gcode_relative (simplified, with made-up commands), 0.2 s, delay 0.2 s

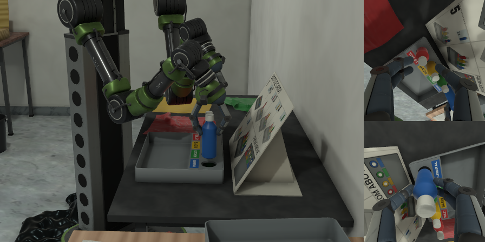R 636 -178 159, 0 0 -100, -86 -50 0, 37, tips 0 -27 145, 12 26 146, -12 28 146. L 480 20 196, 9 0 -100, 100 1 9, 44, tips 0 31 146, 12 -30 146, -12 -30 146. Base. Camera 1525 -1256 654, -65 69 -32, 73 68 0

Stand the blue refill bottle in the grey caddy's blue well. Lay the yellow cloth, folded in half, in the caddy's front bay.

T1 G91 G1 X-0.6 Y0.3 Z-12.6 A0.0 B0.0 C0.0 S22.1
T2 G91 G1 X0.0 Y0.0 Z0.0 A0.0 B0.0 C0.0 S43.9
